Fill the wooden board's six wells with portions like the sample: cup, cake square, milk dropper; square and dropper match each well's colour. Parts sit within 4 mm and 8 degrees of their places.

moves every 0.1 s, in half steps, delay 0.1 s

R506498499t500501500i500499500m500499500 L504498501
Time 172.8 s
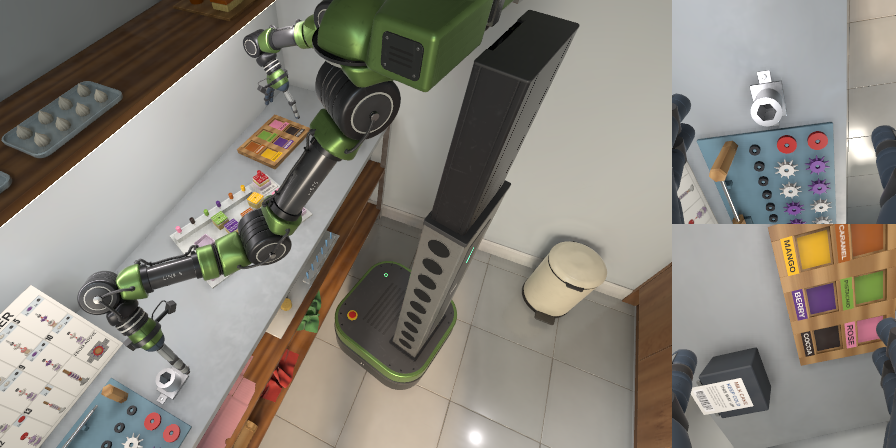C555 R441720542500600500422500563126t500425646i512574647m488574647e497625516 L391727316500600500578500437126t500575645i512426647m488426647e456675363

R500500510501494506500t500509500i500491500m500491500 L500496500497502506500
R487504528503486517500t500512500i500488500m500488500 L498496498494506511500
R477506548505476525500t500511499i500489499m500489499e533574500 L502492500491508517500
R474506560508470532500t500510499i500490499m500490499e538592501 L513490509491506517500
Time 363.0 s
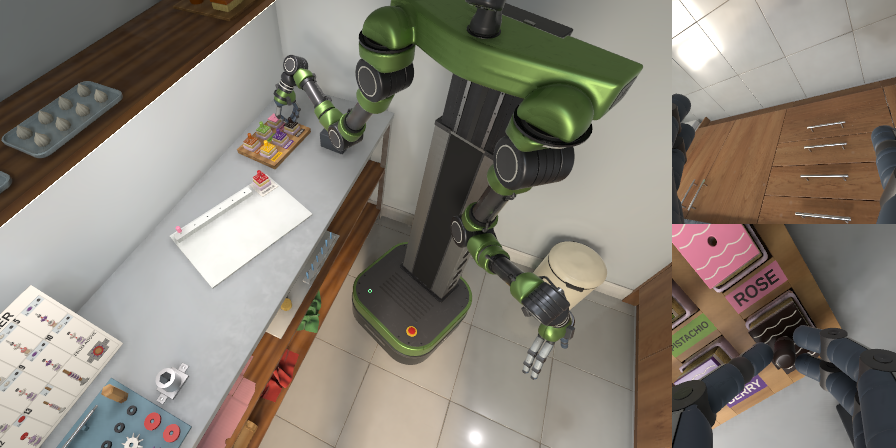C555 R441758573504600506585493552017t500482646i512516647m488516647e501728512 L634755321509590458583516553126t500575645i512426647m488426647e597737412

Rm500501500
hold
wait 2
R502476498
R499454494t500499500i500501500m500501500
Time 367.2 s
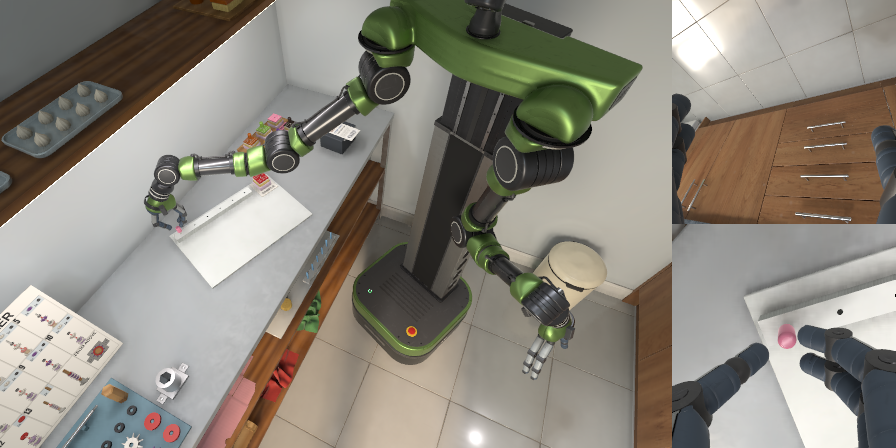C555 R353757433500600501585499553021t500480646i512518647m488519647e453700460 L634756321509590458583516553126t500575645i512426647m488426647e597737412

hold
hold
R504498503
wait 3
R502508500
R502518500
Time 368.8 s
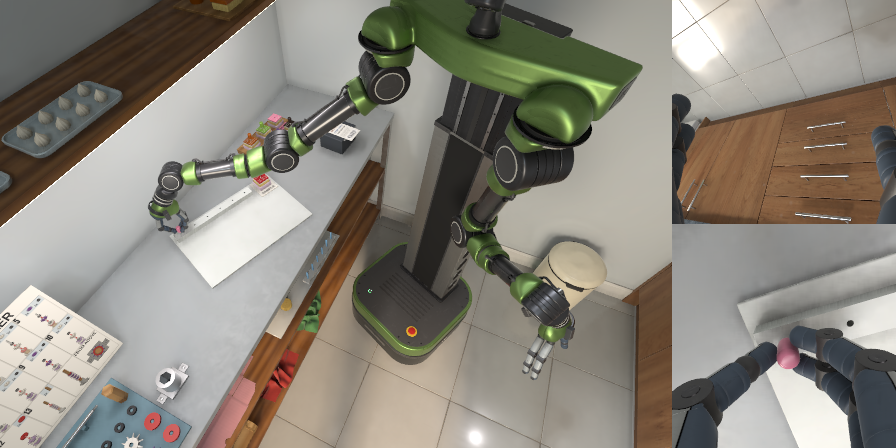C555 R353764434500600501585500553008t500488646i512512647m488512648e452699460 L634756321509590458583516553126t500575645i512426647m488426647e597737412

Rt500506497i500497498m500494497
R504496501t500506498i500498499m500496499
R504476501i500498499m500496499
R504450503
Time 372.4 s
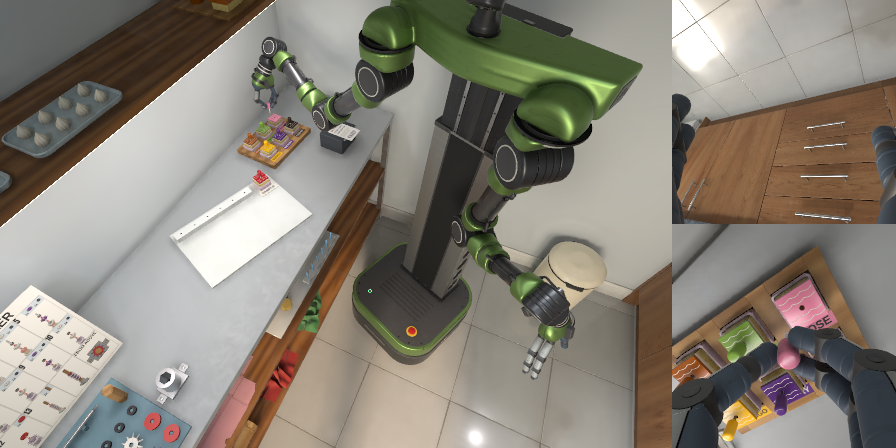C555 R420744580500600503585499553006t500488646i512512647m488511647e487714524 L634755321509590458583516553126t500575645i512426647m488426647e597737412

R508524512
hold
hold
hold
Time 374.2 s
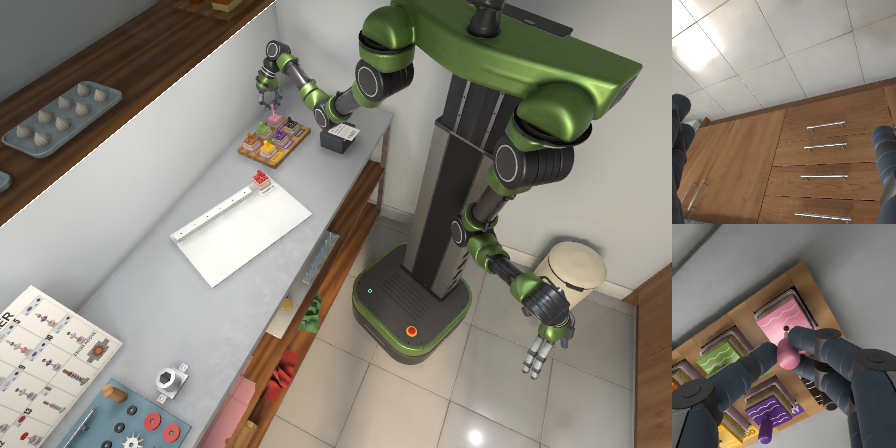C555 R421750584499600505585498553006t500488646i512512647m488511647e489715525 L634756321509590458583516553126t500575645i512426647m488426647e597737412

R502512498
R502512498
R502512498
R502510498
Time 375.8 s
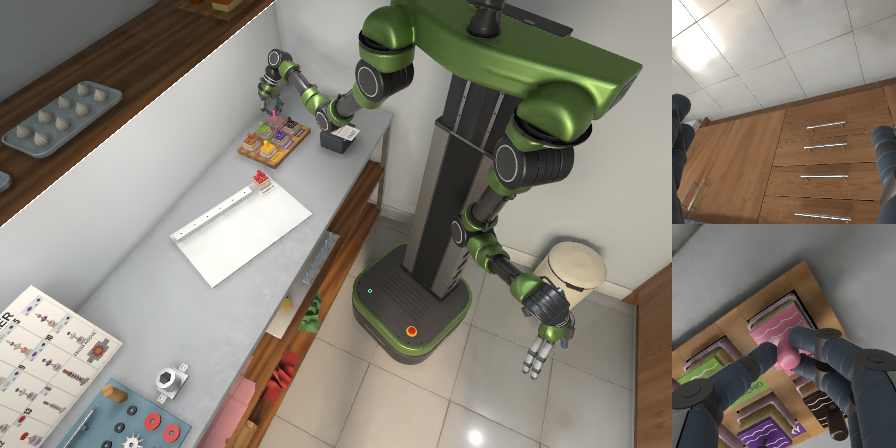C555 R422758584499600506585497552008t500487646i512512647m488512647e490716523 L634756321509590458583516553126t500575645i512426647m488426647e597737412

Rt500495500i500505500m500504500
Rt500495500m500504500
hold
hold
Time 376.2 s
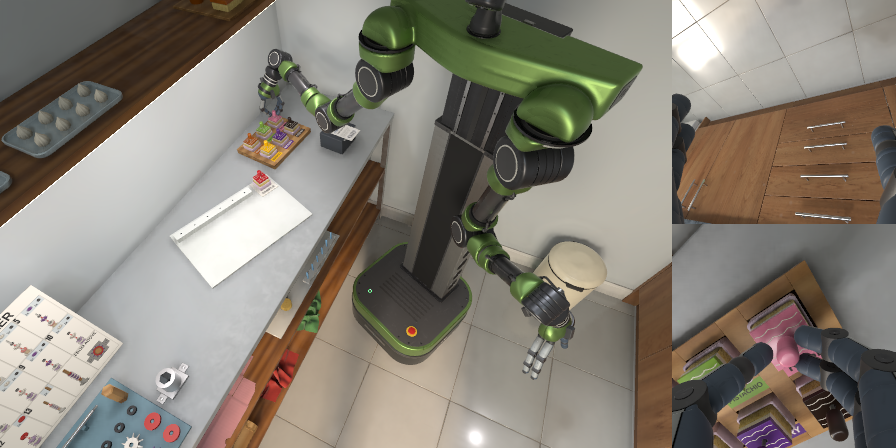C555 R422758584499600506585497552017t500482646i512517647m488516647e490716523 L634756321509590458583516553126t500575645i512426647m488426647e597737412

hold
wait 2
R502476498
R502448498502500500500t500497500i500503500m500503500
R507412493504500503500t500489500i500511500m500512500
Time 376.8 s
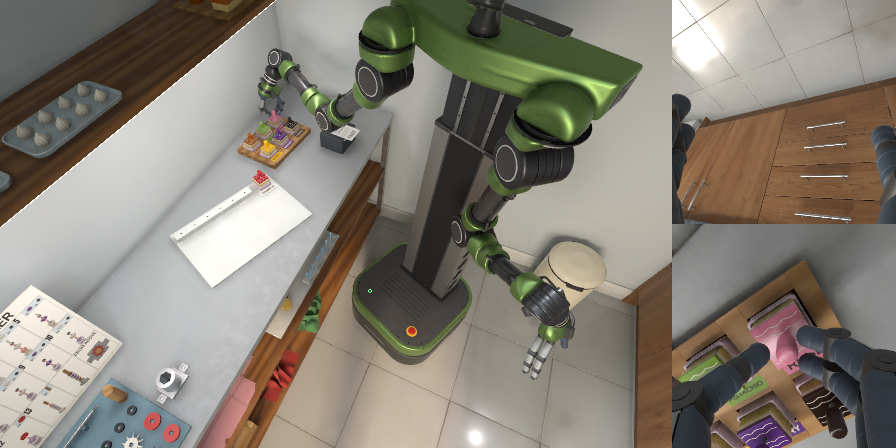C555 R422756584499600506585497553020t500481646i512518647m488518647e490716523 L634756321509590458583516553126t500575645i512426647m488426647e597737412

R517390483505500505500t500481500i500519500m500519500
R538386462506500509500t500479499i500522499m500522499
R558394442510500512500t500485499i500516499
R578420421511500516500
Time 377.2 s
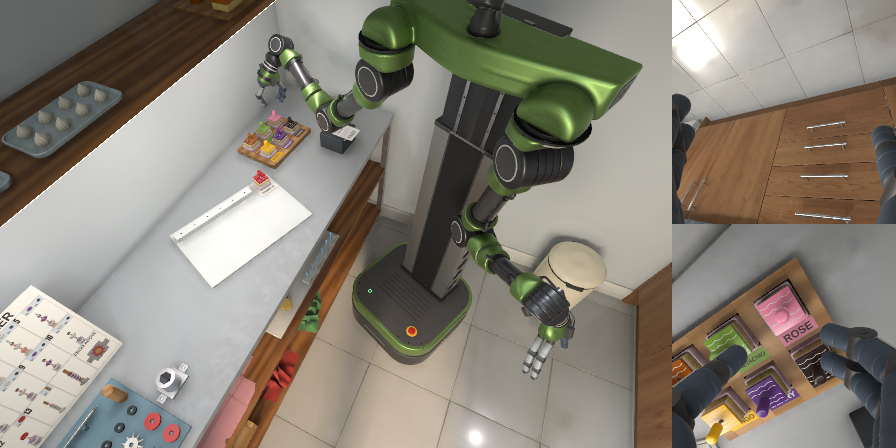C555 R425738581495599510585499552059t500461646i512537647m488537647e490717523 L634755321509590458583516553126t500575645i512426647m488426647e597737412

R591444407513500517500
R601470399513500517500i500501500m500501500
R603486397513498517500
R601498399511498516500
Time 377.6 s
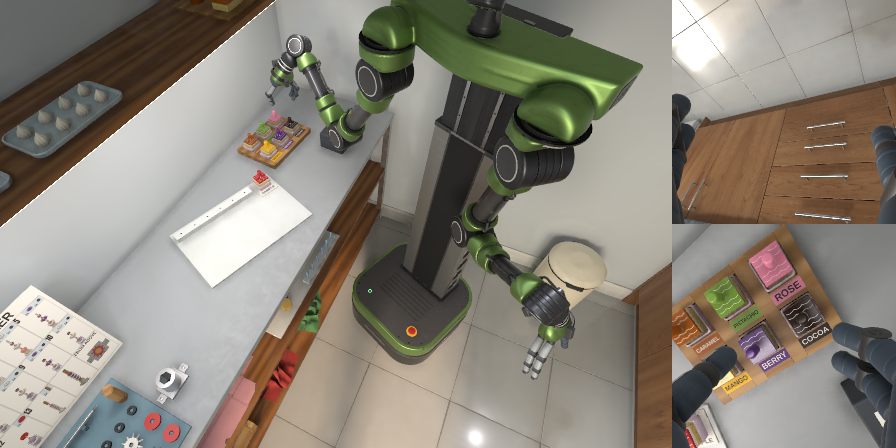C555 R440729566485597518585503553069t500456645i512543646m488543646e501727512 L634756321509590458583516553126t500575645i512426647m488426647e597737412

R596504404510498514500
R586506415506500511500
R573508426505500507500
R555512445
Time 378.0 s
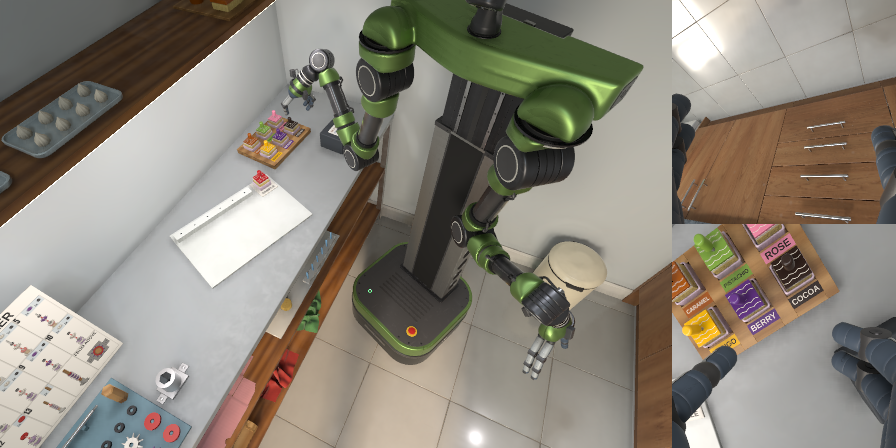C555 R455729550477594524584507554070t500456645i512543646m488543646e515736495 L634756321509590458583516553126t500575645i512426647m488426647e597737412

R538514460
R521510477
R510506490
hold
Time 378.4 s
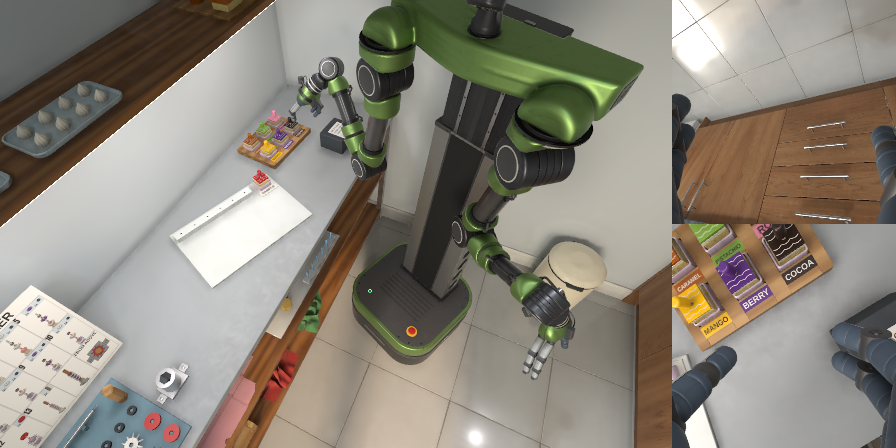C555 R461731543476594525584507554070t500456645i512543646m488543646e522739485 L634756321509590458583516553126t500575645i512426647m488426647e597737412

hold
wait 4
R500500502
hold
hold
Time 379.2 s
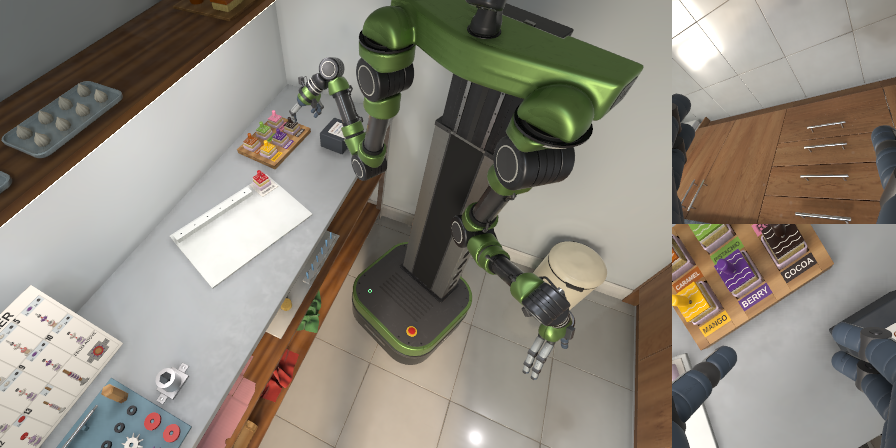C555 R462731543476594524584507554070t500456645i512543646m488543646e522739485 L634756321509590458583516553126t500575645i512426647m488426647e597737412

R502500500
hold
hold
hold
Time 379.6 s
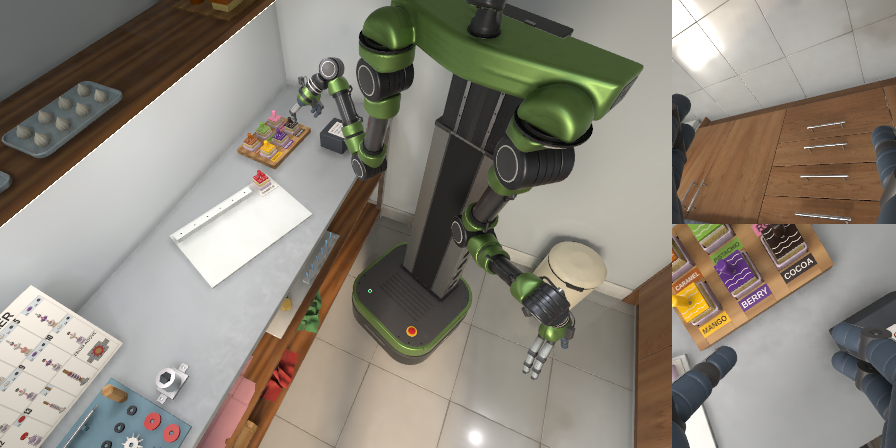C555 R462732544476594524584507554070t500456645i512543646m488543646e522739485 L634756321509590458583516553126t500575645i512426647m488426647e597737412

hold
hold
hold
hold
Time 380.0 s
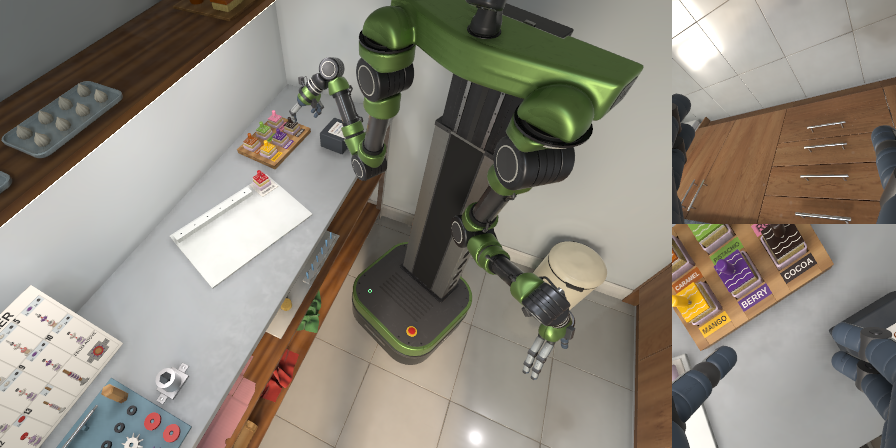C555 R462732544476594525584507554070t500456645i512543646m488543646e522739485 L634756321509590458583516553126t500575645i512426647m488426647e597737412

done
